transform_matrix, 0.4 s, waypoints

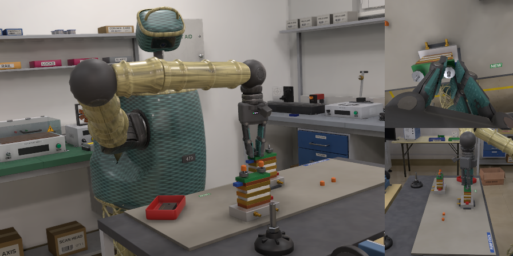R 541 -5 131, -1 1 -100, -51 -86 0, 18. Camera 1482 -972 410, -78 61 -15, 62 78 -6
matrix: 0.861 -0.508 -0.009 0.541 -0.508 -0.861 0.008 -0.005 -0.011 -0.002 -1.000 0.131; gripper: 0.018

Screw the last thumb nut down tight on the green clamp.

matrix: 0.164 -0.986 -0.007 0.542 -0.986 -0.164 0.005 -0.004 -0.006 0.006 -1.000 0.131; gripper: 0.000
